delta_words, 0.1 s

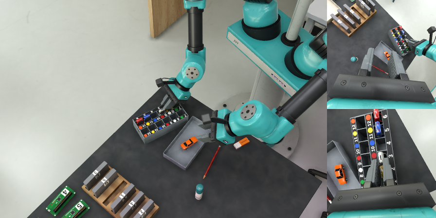R -22 1241 823, -54 78 -31, -49 1 87, 10. L 95 1015 567, -71 68 17, 13 -11 99, 33. Camera 1332, -2 84 54, 100 3 0

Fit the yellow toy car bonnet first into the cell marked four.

R up 25 tipaway 0 close 10
